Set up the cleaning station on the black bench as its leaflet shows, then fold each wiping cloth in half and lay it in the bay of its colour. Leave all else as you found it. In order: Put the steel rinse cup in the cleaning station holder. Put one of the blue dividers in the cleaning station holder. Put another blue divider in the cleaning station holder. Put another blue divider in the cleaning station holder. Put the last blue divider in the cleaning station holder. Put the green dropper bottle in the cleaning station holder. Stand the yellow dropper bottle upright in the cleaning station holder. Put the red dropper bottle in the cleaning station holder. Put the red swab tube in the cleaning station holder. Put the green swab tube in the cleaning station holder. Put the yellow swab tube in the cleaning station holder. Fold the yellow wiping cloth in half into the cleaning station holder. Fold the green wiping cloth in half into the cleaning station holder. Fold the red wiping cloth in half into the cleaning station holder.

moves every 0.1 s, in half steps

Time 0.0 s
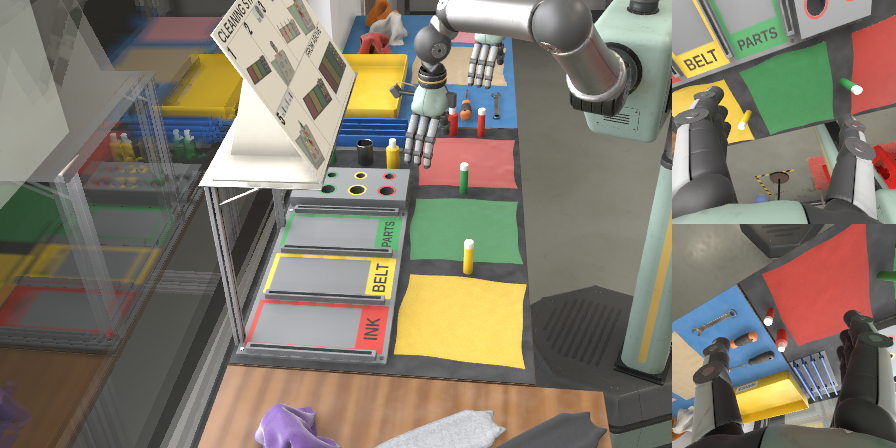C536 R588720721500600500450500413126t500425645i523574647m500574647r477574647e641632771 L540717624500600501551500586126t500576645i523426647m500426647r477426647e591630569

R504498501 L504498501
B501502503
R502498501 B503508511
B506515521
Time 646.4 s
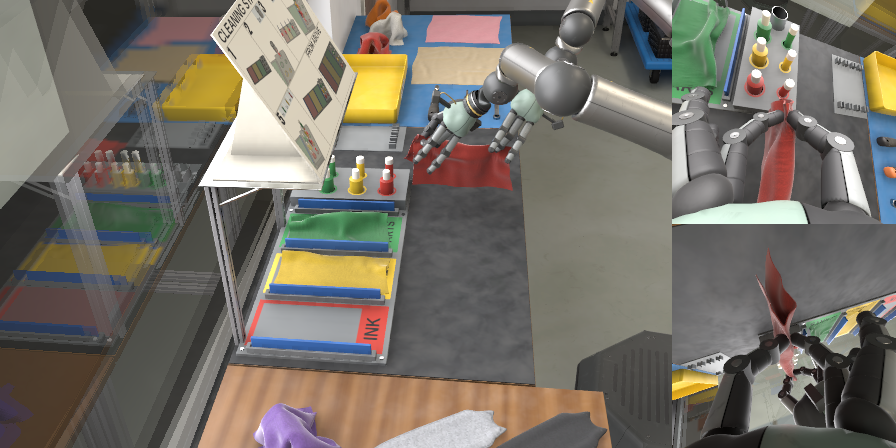C536 R583739651443581486486474404000t500497643i523585642m500514647r477588641e658651724 L539733655431567528514474596001t500512644i523414641m500493645r477413641e595661569

R502498499 B488569499
B488569500
B488569500
B489567499
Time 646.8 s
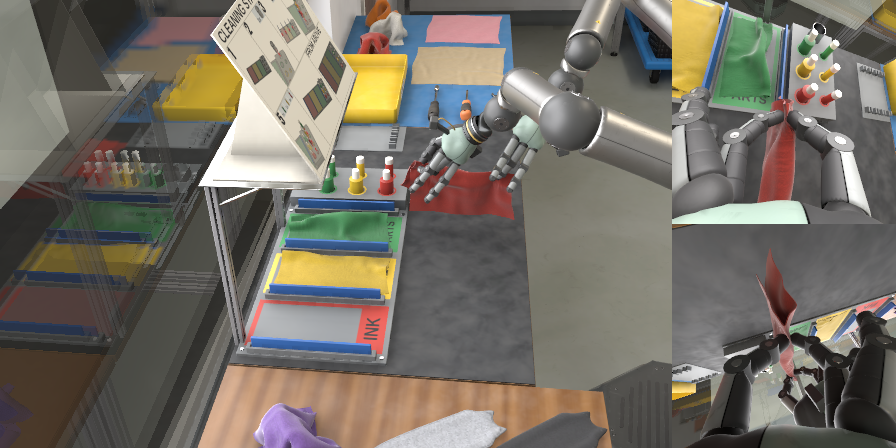C536 R579739621443581486486474404000t500497643i523585642m500514647r477588641e654651694 L535732624431567528514474596001t500512644i523414641m500493645r477413641e591661538

B489563499
B489562500
B490557500
B491552499
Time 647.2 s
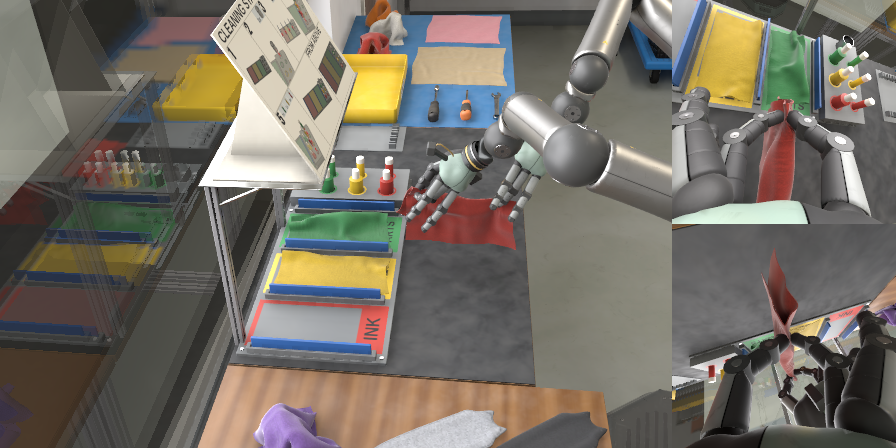C536 R575739595443581487486474404000t500497643i523585642m500514647r477588641e650651667 L531732598431567528514474596001t500512644i523414641m500493645r477413641e587661511

B492548499
B493541500
B494535500
B495528500
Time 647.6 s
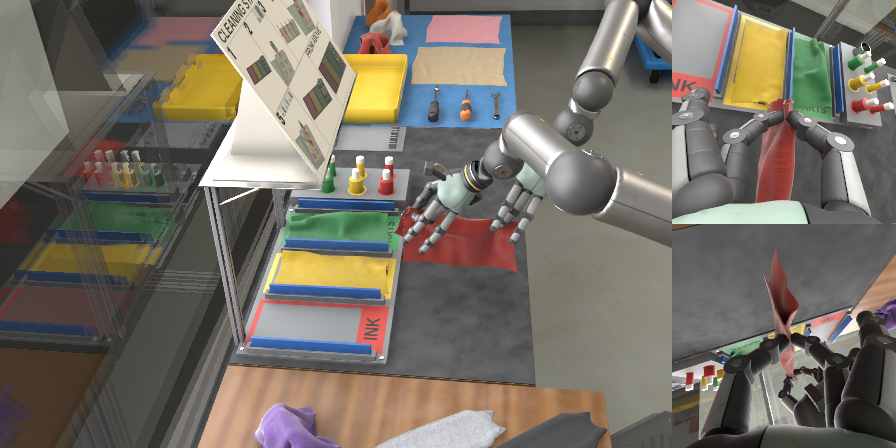C536 R573739577443581487486474404000t500497643i523585642m500514647r477588641e647651648 L529733581431567528514474596001t500512644i523414641m500493645r477413641e584661492

B496522500
B497515500
B498508500
B503504500
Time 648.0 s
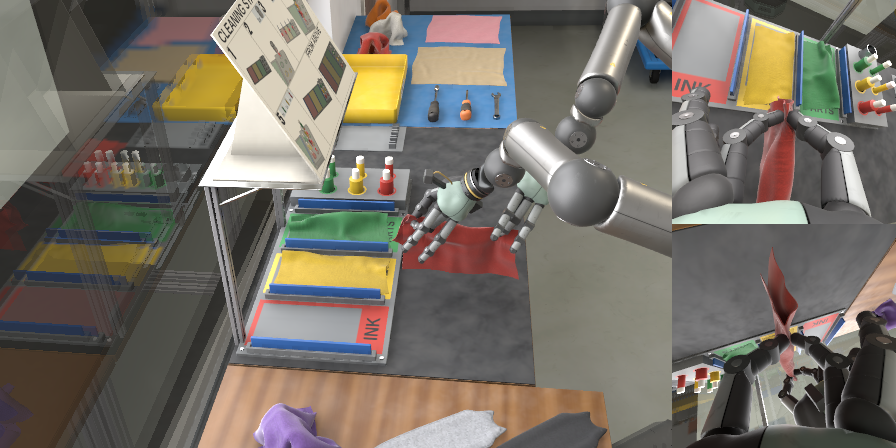C536 R572739571443581487486474404000t500497643i523585642m500514647r477588641e646651641 L528732575431567528514474596001t500512644i523414641m500493645r477413641e583661485

B512504500
B521506500
B523506500
B515504500
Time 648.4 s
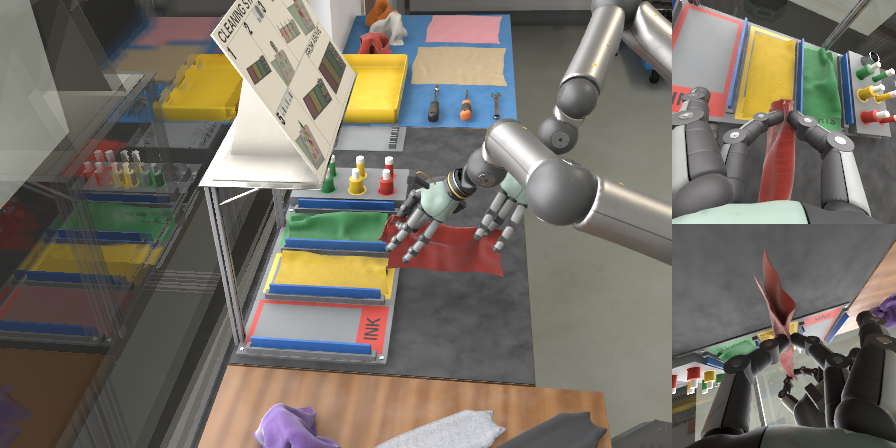C536 R563739573443581486486474405000t500497643i523585642m500514647r477588641e639651641 L518733576431567528514474596001t500512644i523414641m500493645r477413641e575661486

hold
B500501500
B500500500
B502500500
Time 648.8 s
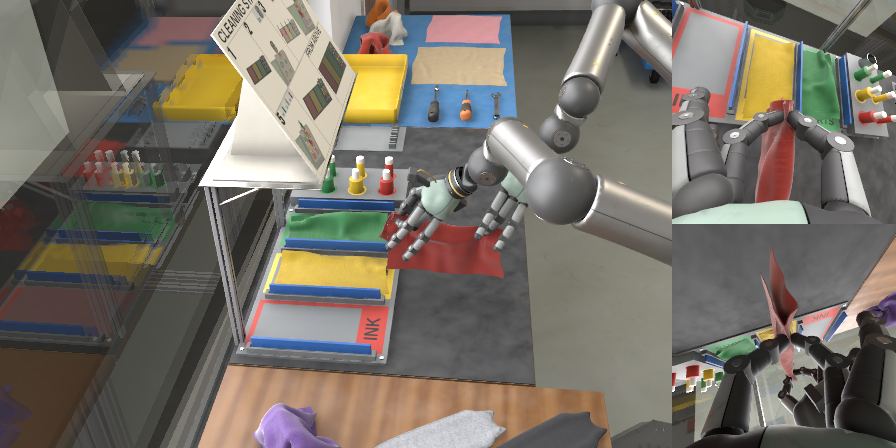C536 R564738572442581487486474404000t500497643i523585642m500514647r477588641e637651641 L520731576431566528514474596001t500512644i523414641m500493645r477413641e574661485

B504501500
B505502500
B506502500
B506502500
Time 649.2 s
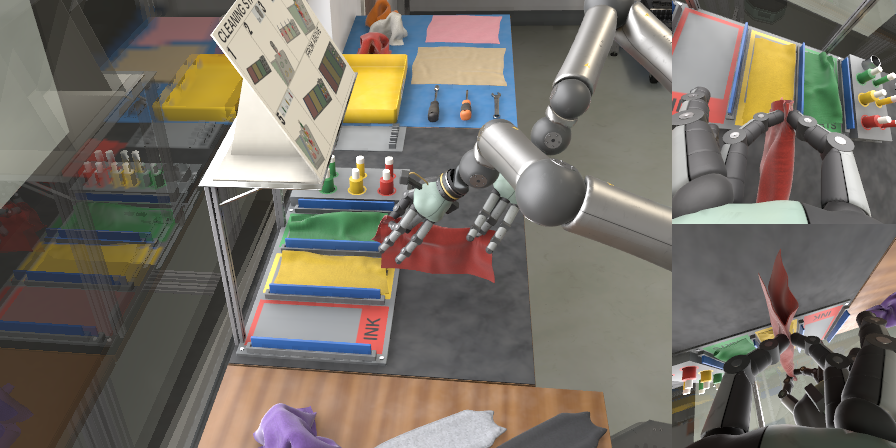C536 R560739572443581486486474404000t500497643i523585642m500514647r477588641e635651641 L516733576431567528514474596001t500512644i523414641m500493645r477413641e572661486

B507502500
B507502500
B508502500
B508502500
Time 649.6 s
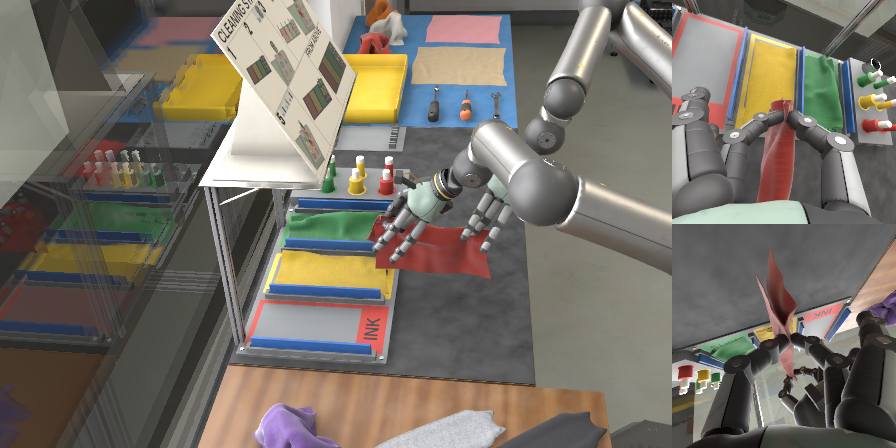C536 R557739573443581486486474404000t500497643i523585642m500514647r477588641e632651641 L513733576431567528514474596001t500512644i523414641m500493645r477413641e568661486

B509503500
B509503500
B510503500
B510503500
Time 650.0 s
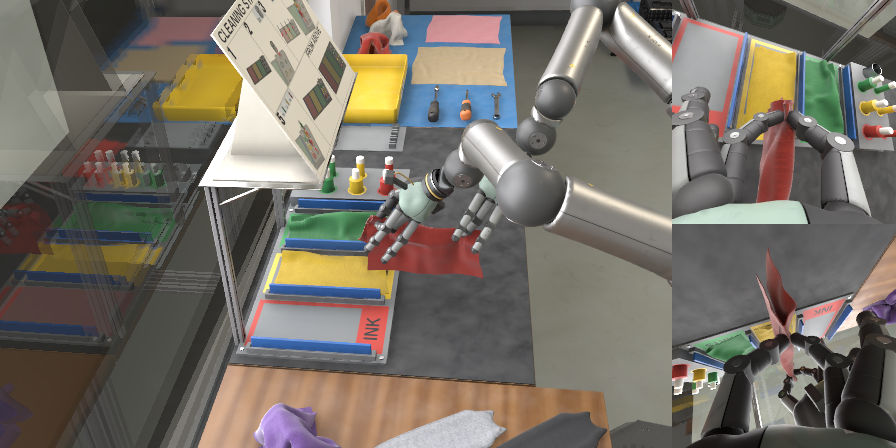C536 R553739572443581486486474404000t500497643i523585642m500514647r477588641e627651642 L509732576431567528514474596001t500512644i523414641m500493645r477413641e564661486

B510503500
B510503500
B510503501
B510503501
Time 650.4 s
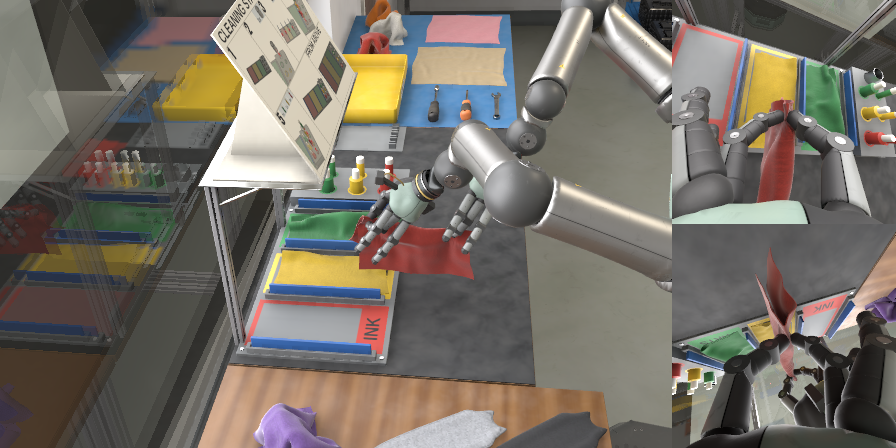C536 R548739572443581486486474404000t500497643i523585642m500514647r477588641e623651642 L504733576431567528514474596001t500512644i523414641m500493645r477413641e559661486

B510503500
B510503500
B510502500
B509502500
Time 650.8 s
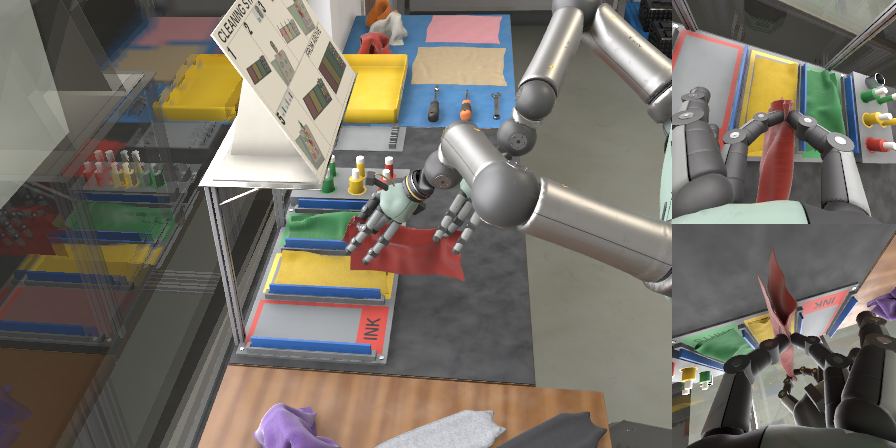C536 R544739573443581486486474404000t500497643i523585642m500514647r477588641e618651642 L499733576431567528514474596001t500512644i523414641m500493645r477413641e555661486

B509503500
B508503500
B508502500
B507502500
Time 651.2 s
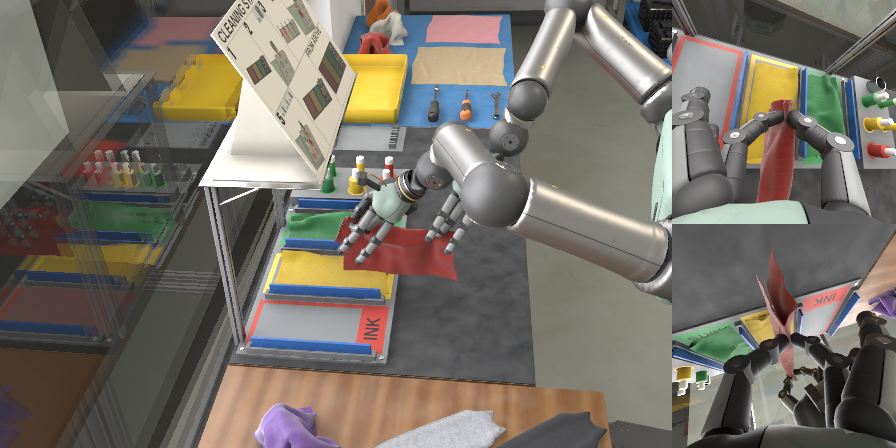C536 R540739573443581486486474404000t500497643i523585642m500514647r477588641e614651642 L496732576431567528514474596001t500512644i523414641m500493645r477413641e551661486

B506502500
B505502500
B505501500
B504501500
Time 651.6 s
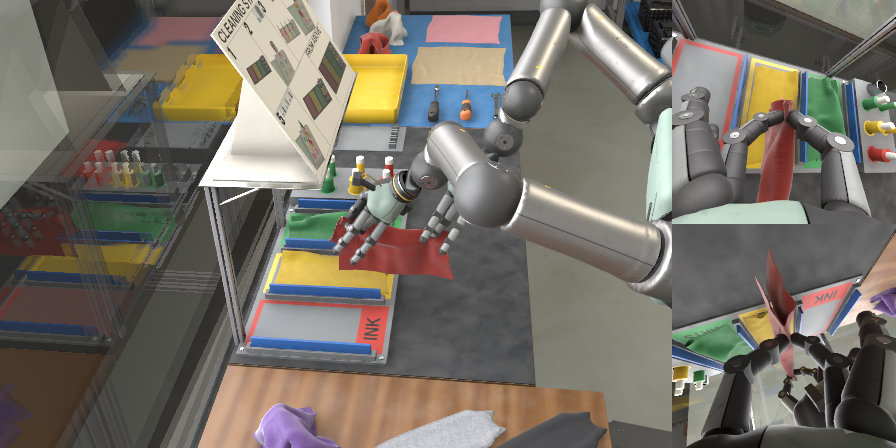C536 R538739573443581486486474404000t500497643i523585642m500514647r477588641e612651642 L493732576431567528514474596001t500512644i523414641m500493645r477413641e548661486

B503501500
B502501500
B502500500
hold
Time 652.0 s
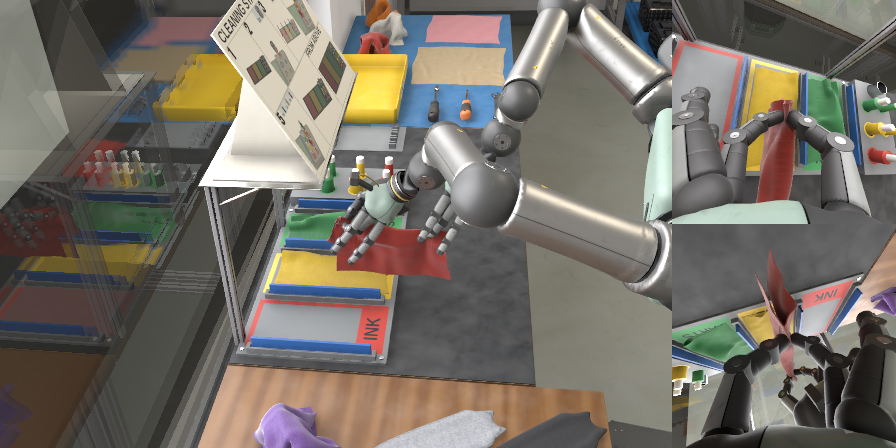C536 R537739573443581486486474404000t500497643i523585642m500514647r477588641e610651642 L492732576431567528514474596001t500512644i523414641m500493645r477413641e547661486

hold
hold
hold
hold
hold
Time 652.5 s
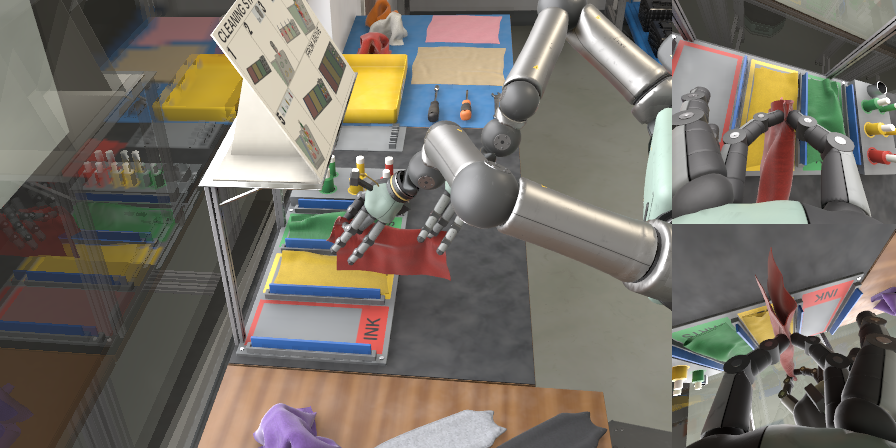C536 R537739573443581486486474404000t500497643i523585642m500514647r477588641e610651642 L492732576431567528514474596001t500512644i523414641m500493645r477413641e547661486

hold
hold
hold
hold
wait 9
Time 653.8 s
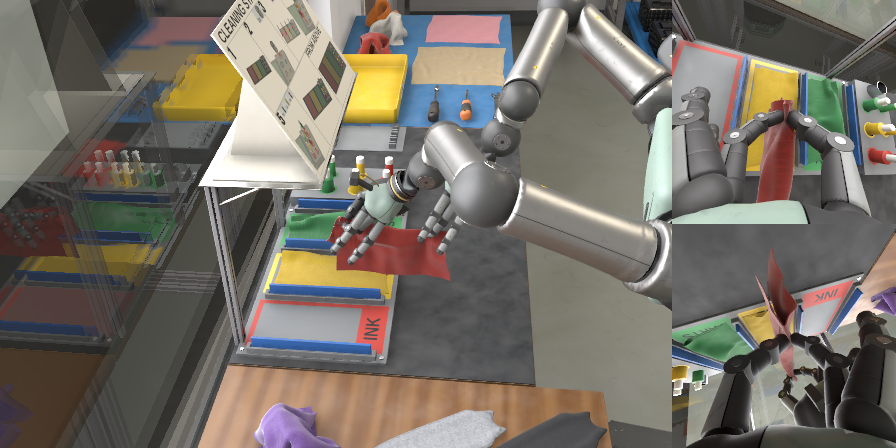C536 R537739573443581486486474404000t500497643i523585642m500514647r477588641e610651642 L492733576431567528514474596001t500512644i523414641m500493645r477413641e547661486

R494498500 L494498500
R485498502 L485498500
R477500501 L477500501502500501500
R470500501 L468500501
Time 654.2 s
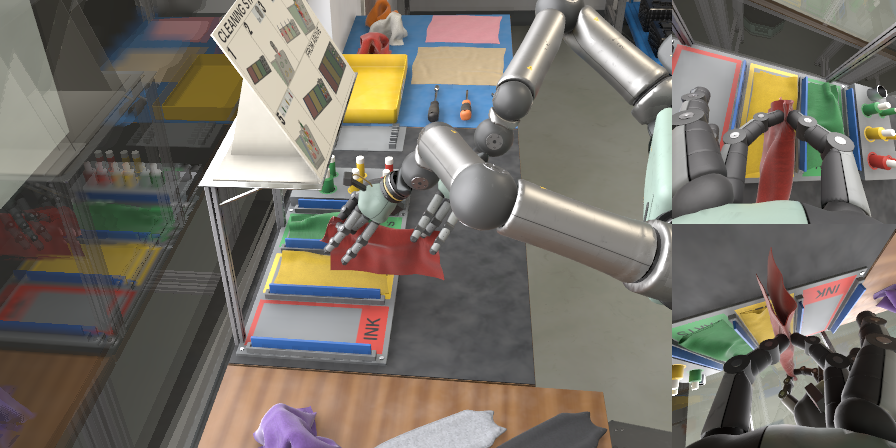C536 R532739574443581486486474404000t500497643i523585642m500514647r477588641e609652642 L488733577431567528514474596001t500512644i523414641m500493645r477413641e547662486

R468498503 L466500502
R468496503499500502500 L468498503501498502500
R467498505 L470498503
R467498505 L470500503
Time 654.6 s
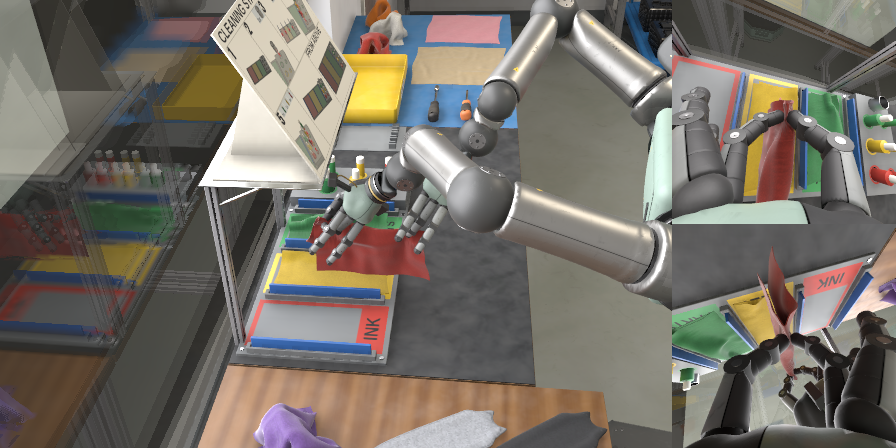C536 R525739575442581486486474404000t500497643i523585642m500514647r477588641e607654641 L480733578430566528513473595001t500512644i523414641m500493645r477413641e546664487

R468498503499498502500e490506493 L468500503502500501500
R468498503 L466500502
R468496503 L468498501501500502500
R470498503 L470498501
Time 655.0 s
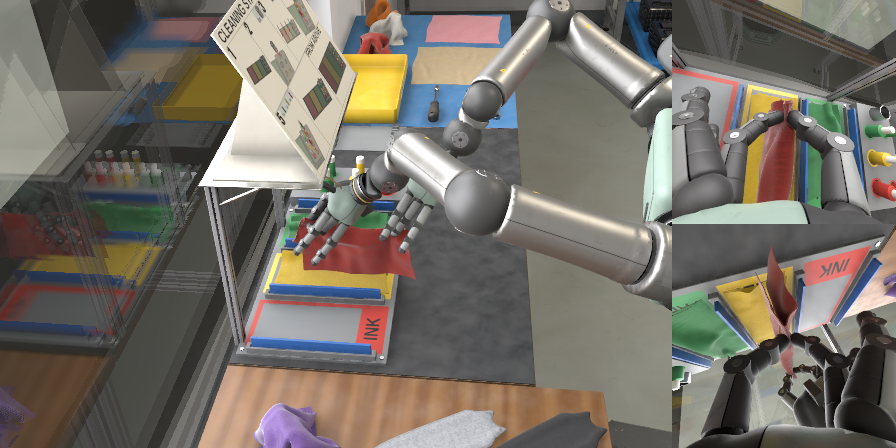C536 R517739576442580486487474404000t500497643i523585642m500514647r477588641e605655639 L473733578430565529513472595001t500512644i523414641m500493645r477413641e546666489

R470498501498500501500 L470500501502498501500
R470498501 L470500501
R471498499 L471500499
R472500496 L472498496
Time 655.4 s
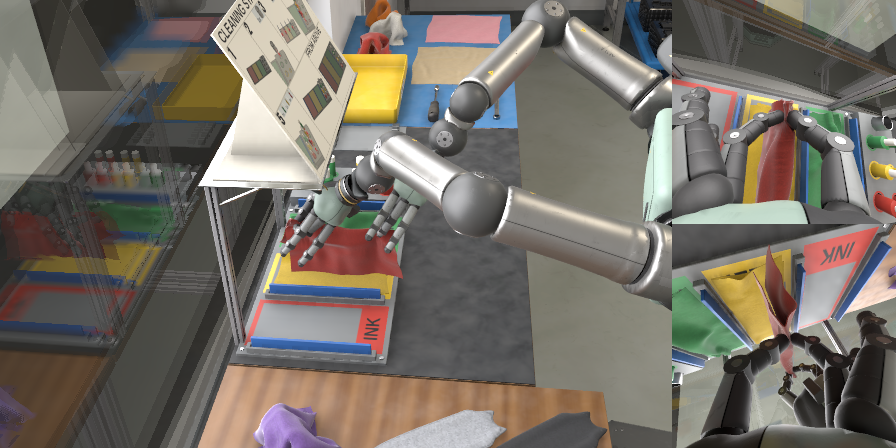C536 R510739576442580485487473405000t500497643i523585642m500514647r477588641e602657637 L466734579430565528512472595001t500512644i523414641m500493645r477413641e545669491

R478500491 L478500491
R481498486 L481500488499500502500
R484498483e484500478 L484502483
R488500479499500502500e484500478 L488502478498500501500
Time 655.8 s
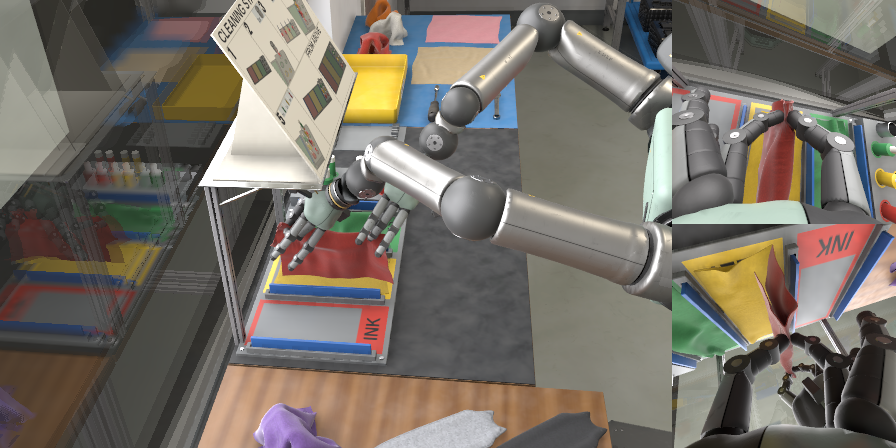C536 R505739573442580485487473405000t500497643i523585642m500514647r477588641e599658634 L461734576429565528513473595001t500512644i523414641m500493645r477413641e545670490

R491502474 L492502472496500501500
R494504471 L494500471
R495502467 L495502469496500499500
R498502466 L497504468494500498500
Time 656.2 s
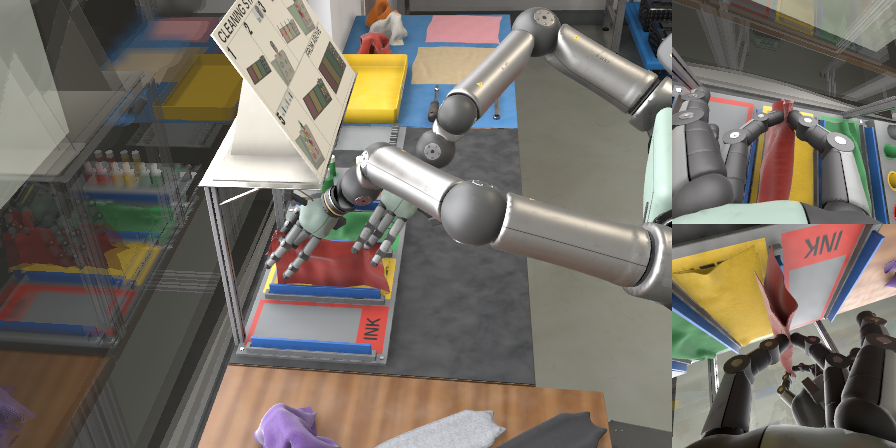C536 R503740566441579485487472405000t500497643i523585642m500514647r477588641e595658629 L459735569429566526513476596001t500512644i523414641m500493645r477413641e544669487

R499502464 L498504466494500500500
R497504468 L497502468496500501500
R499506468 L497504468494500500500
R499506468 L499506468494500498500
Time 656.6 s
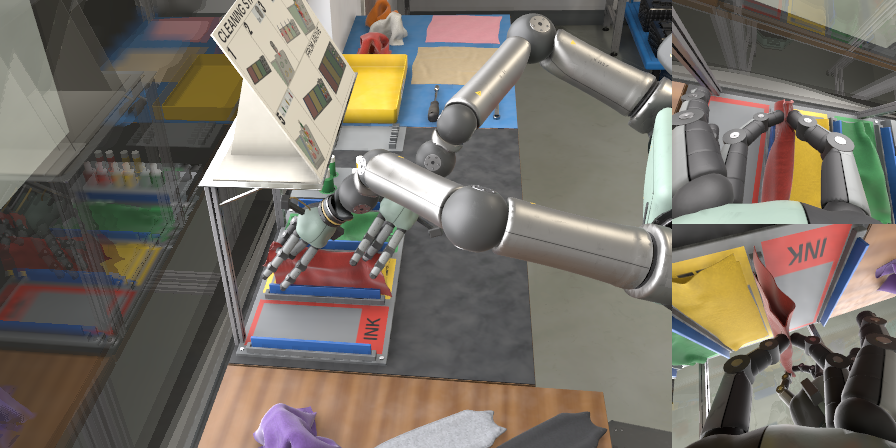C536 R502741559441580485487472405000t500497643i523585642m500514647r477588641e592659624 L458737562429567523513480597001t500512644i523414641m500493645r477413641e544669482

R499508468e485504468 L499506468494500498500
R500510466 L498506466494500500500
R499510468 L497508468492500500500
R499510470 L499510470492500498500
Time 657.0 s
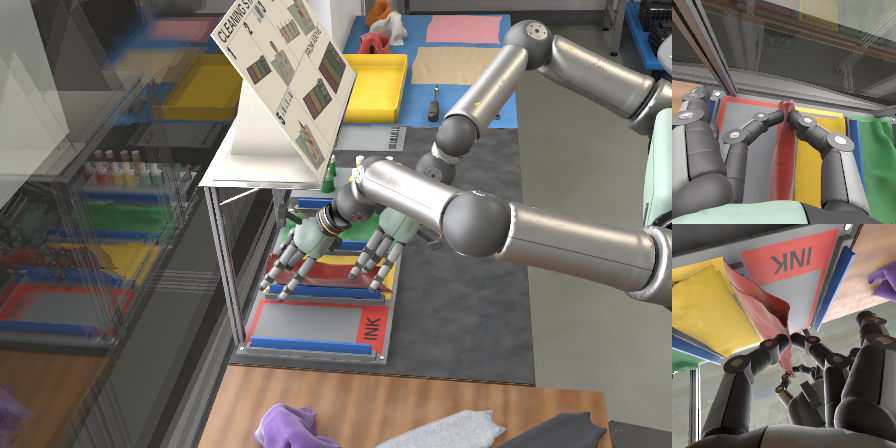C536 R502744552441579485487473405000t500497643i523585642m500514647r477588641e589660618 L457739555430569520513485598001t500512644i523414641m500493645r477413641e544669479

R499510470 L499510468492500498500
R499512470 L499510468494500500500
R501510475 L499508475494500500500
R500504485 L500504485
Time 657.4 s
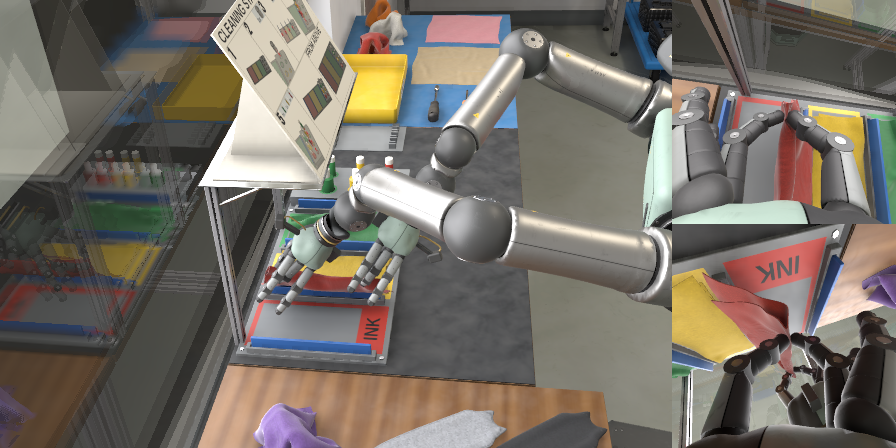C536 R501747546441579485487473405000t500497643i523585642m500514647r477588641e586662612 L456741549431570517513489599001t500512644i523414641m500493645r477413641e544669476

R502500494 L502500494498500499500
hold
hold
hold
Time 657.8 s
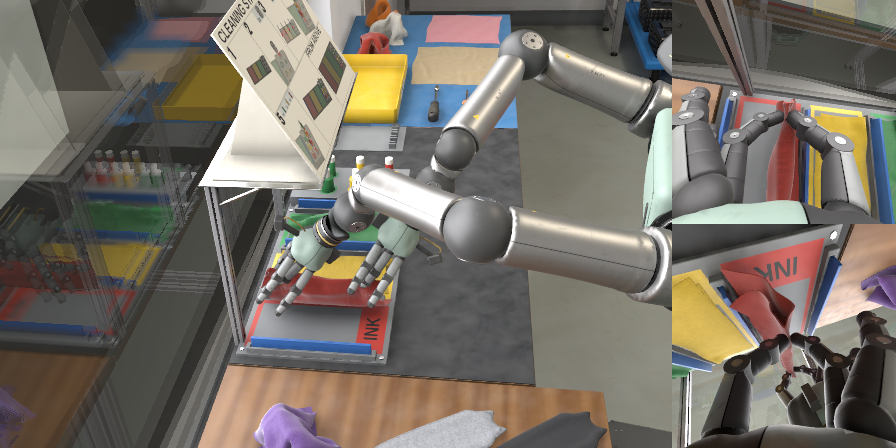C536 R501747546441579485488472405000t500497643i523585642m500514647r477588641e586663612 L456741548431570516513490599001t500512644i523414641m500493645r477413641e544669476

hold
hold
R503498503 L503496503
hold
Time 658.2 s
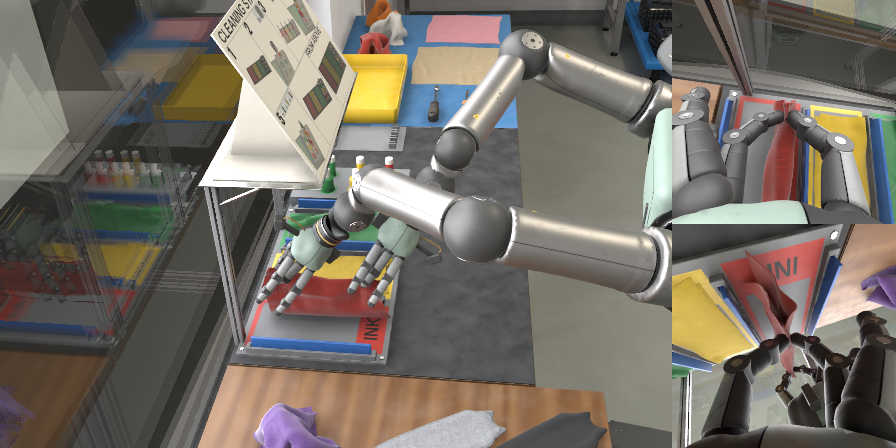C536 R501747546441579485488472405000t500497643i523585642m500514647r477588641e586663612 L456741549431570516513490599001t500512644i523414641m500493645r477413641e544669476

hold
hold
hold
hold
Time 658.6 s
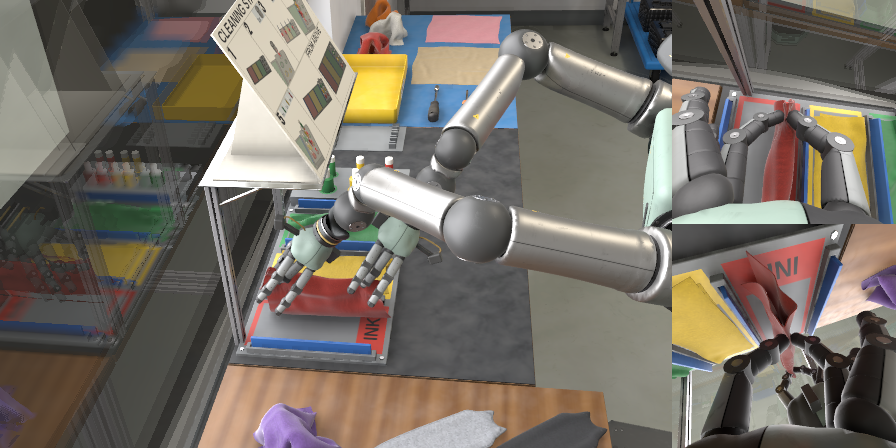C536 R501747546441579485488472405000t500497643i523585642m500514647r477588641e586663612 L456741549431570516513490599001t500512644i523414641m500493645r477413641e544669476

hold
hold
hold
hold
hold
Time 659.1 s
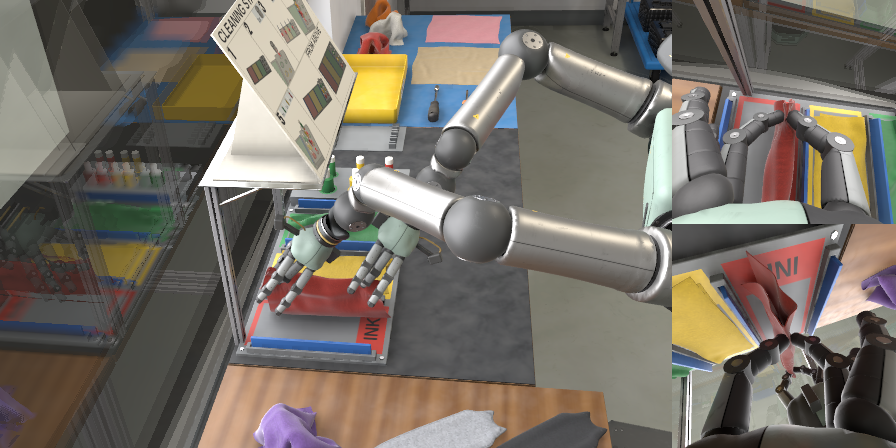C536 R501747546441579485488472405000t500497643i523585642m500514647r477588641e586663612 L456741549431570516513490599001t500512644i523414641m500493645r477413641e544669476

L503502503
R501498502 L503504503501500498500
R501498504 L503508505
R500496506498500499500 L500508506501502498500
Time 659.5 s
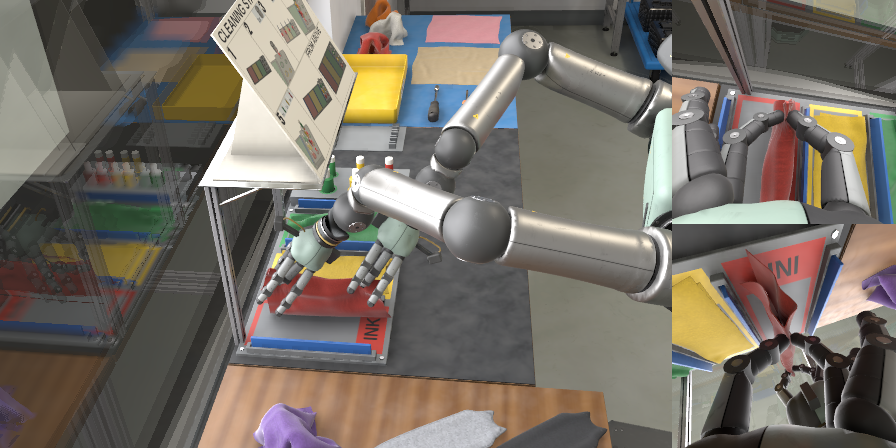C536 R501747546441579485488472405000t500497643i523585642m500514647r477588641e586663612 L456743549431571517512489599001t500512644i523414641m500493645r477413641e544670476

L500510506
R501498504 L502510507501500498500
R501498504 L502510507
R501496504 L502510507501500498500
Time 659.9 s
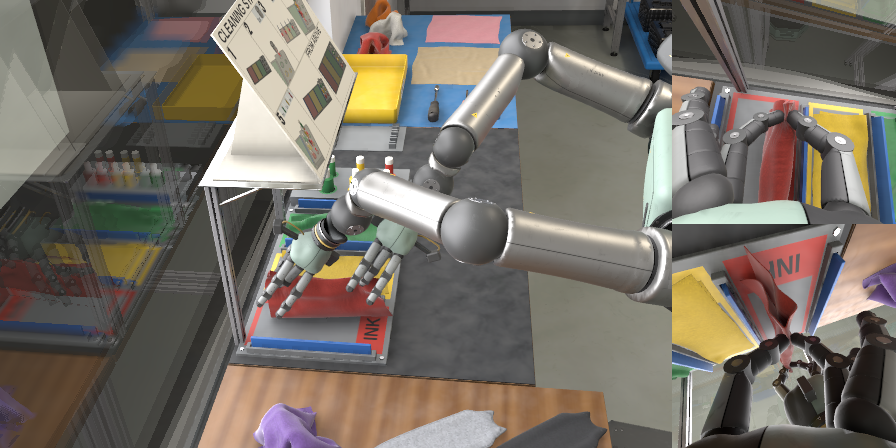C536 R500747547441580484488472405000t500497643i523585642m500514647r477588641e586663613 L456745551433572517513489598001t500512644i523414641m500493645r477413641e543671478

R501496504498500501500 L502510507
R502496507 L501508509502500499500
R502498507 L501508509
R502498507 L503508509501500498500
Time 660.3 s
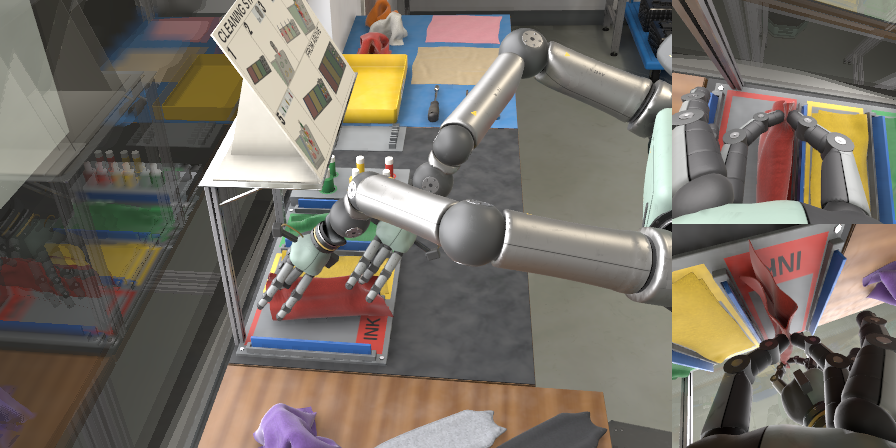C536 R500746548441579483488471405000t500497643i523585642m500514647r477588641e587663615 L456748552434573518513487598001t500512644i523414641m500493645r477413641e543673479

R502498507499500502500 L503508509
R502496507 L503508509501500498500
R502496507498500501500 L503510509
R502496507 L503508509
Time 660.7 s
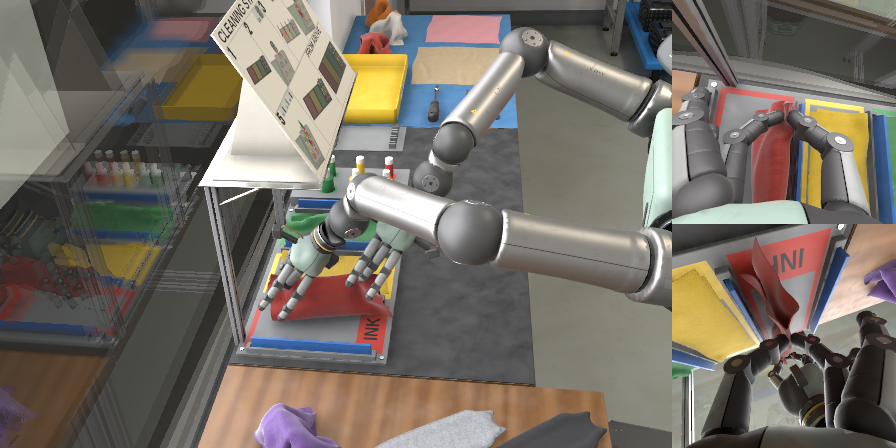C536 R500746550440578483488470405000t500497643i523585642m500514647r477588641e587663616 L456750554435573518513487598001t500512644i523414641m500493645r477413641e542675481

L502506507502502501500
R501498502 L501502504
L502500501
hold
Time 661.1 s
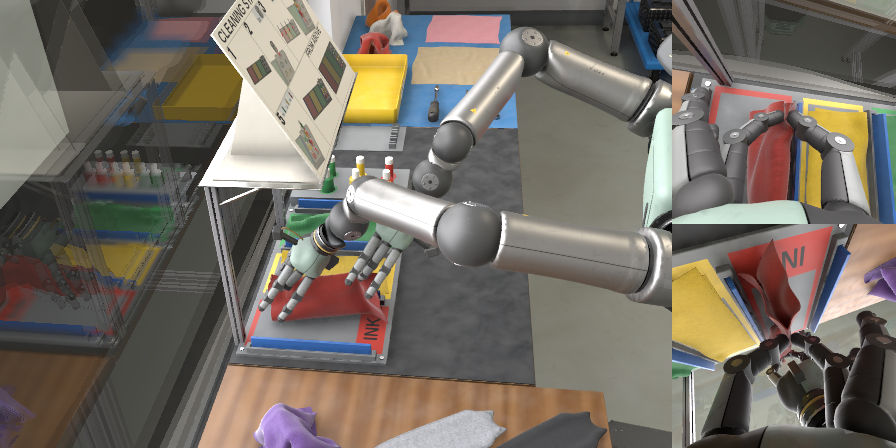C536 R500746550440578482488469406000t500497643i523585642m500514647r477588641e587663617 L456752555435573519514486598001t500512644i523414641m500493645r477413641e542675482

R504498501
hold
hold
hold
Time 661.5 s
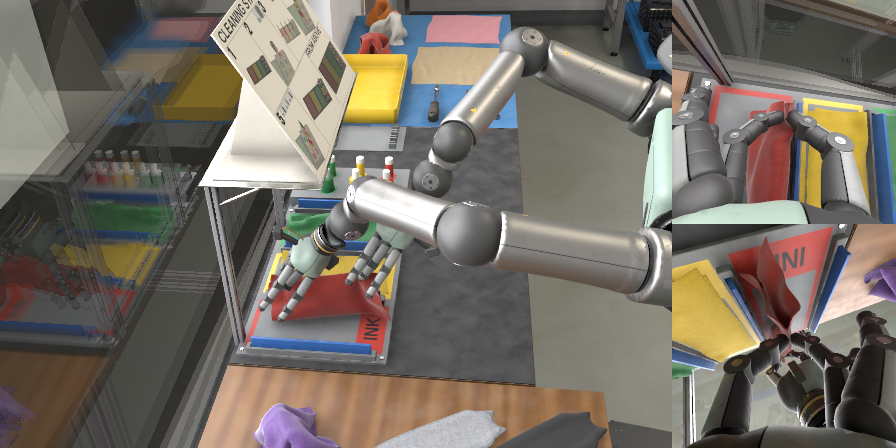C536 R500746550440578482488469406000t500497643i523585642m500514647r477588641e587663617 L456752556435573520514486598001t500512644i523414641m500493645r477413641e542675482

hold
hold
R501494502 L504490501502498501500
R503492503 L503480503504498501500
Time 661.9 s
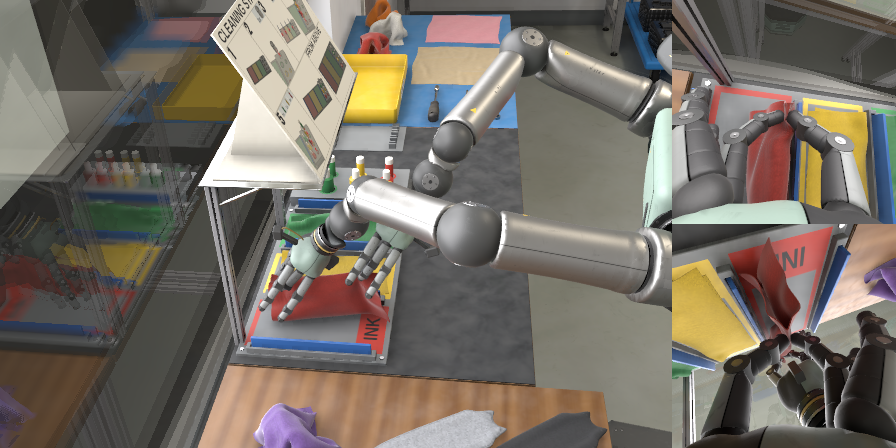C536 R500746550440578482488469406000t500497643i523585642m500514647r477588641e587663617 L456751556435573520513485598001t500512644i523414641m500493645r477413641e542675481

R505488506 L503470503505498504500e504484499
R505484506 L503464503506498506500e504484495
R505484506 L505462504506500506500
R504486507502500501500 L505464506507500504500
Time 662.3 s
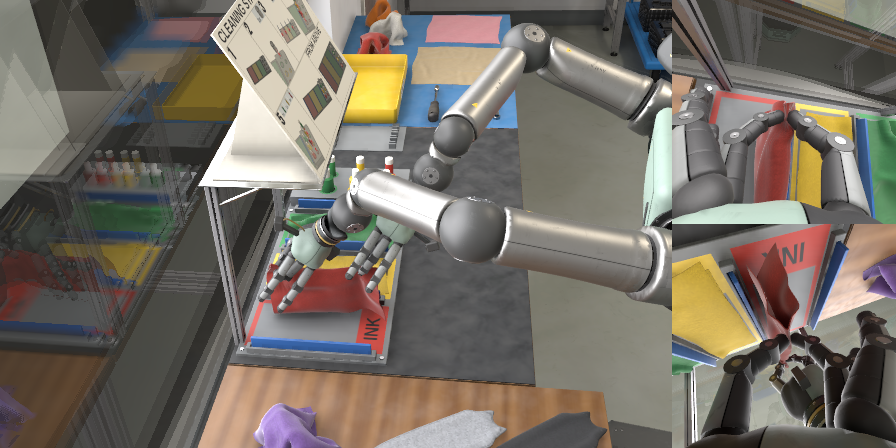C536 R500743551440578482488469406000t500497643i523585642m500514647r477588641e588662618 L456744556432570522513481597001t500512644i523414641m500493645r477413641e543672479

R503486509e505490497 L502466507507498504500
R503486511 L503468509507498504500
R504488516 L507472512505498504500
R504490520 L505476516505500504500
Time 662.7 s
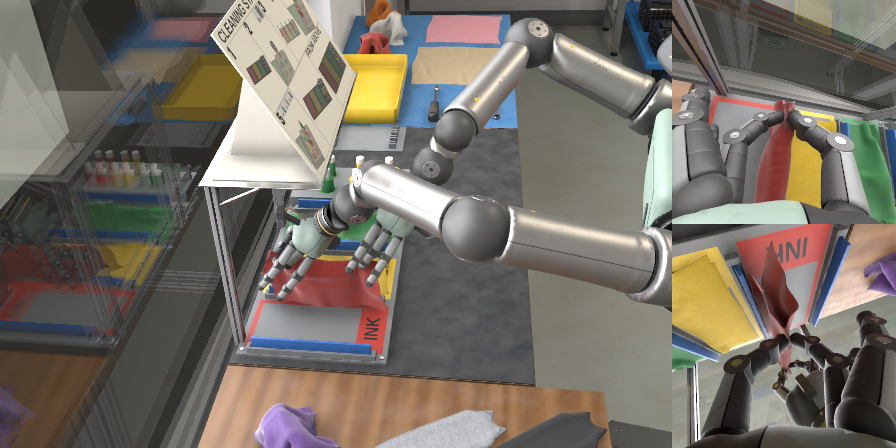C536 R500741554440578483488470405000t500497643i523585642m500514647r477588641e590659619 L457738558430567525512477597001t500512644i523414641m500493645r477413641e544670478

R507492525 L506482523503500503500
R506494529 L504486526504498501500
R506494533501502498500 L505490531
R506496533 L507494531502500501500
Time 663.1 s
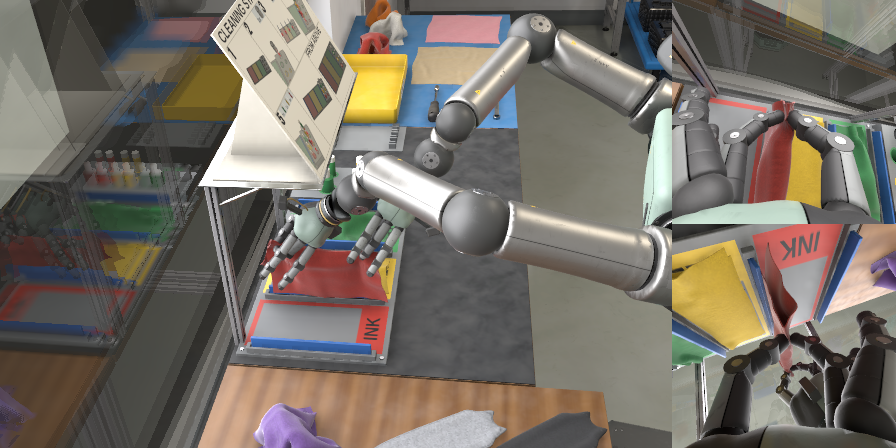C536 R501739560441579483487470405000t500497643i523585642m500514647r477588641e592659624 L457735564429565526512474596001t500512644i523414641m500493645r477413641e544669481

R506496535500500500500 L506494533502500501500
R506496535 L506494533504500501500
R508496536e512498522 L508496534
R508496536e514496521 L508496534502500501500
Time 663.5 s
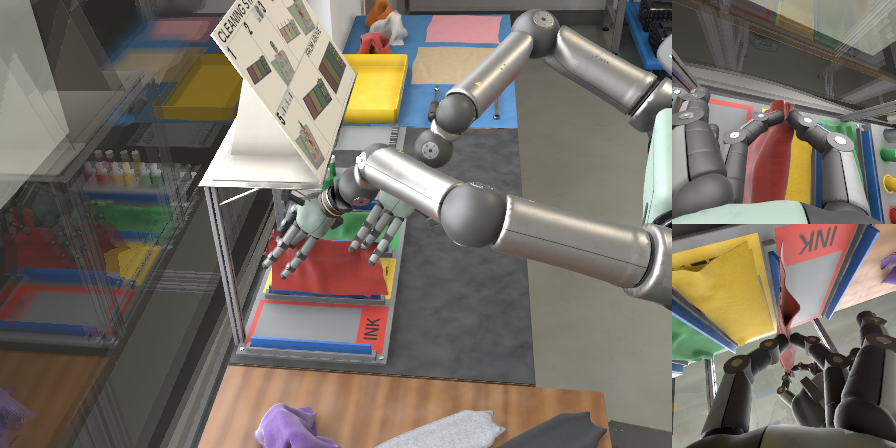C536 R502739568441579483487470405000t500497643i523585642m500514647r477588641e595659630 L458734571429565527512473595001t500512644i523414641m500493645r477413641e544670487

R506496535 L508496534502500499500
R506496535 L506496533
R506498529 L504496526502500501500
R504498520 L505496516
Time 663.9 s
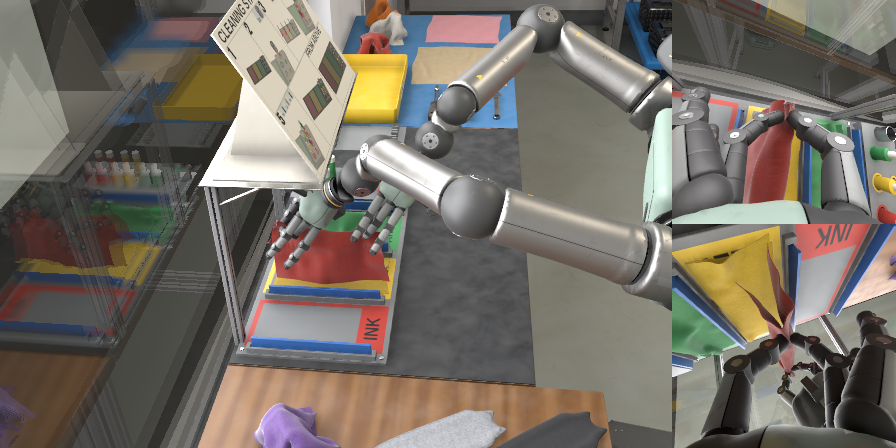C536 R503739575441579483487470405000t500497643i523585642m500514647r477588641e599659635 L459734578429565528512471595001t500512644i523414641m500493645r477413641e545671493

L503496505
R502498501
L502498499
hold
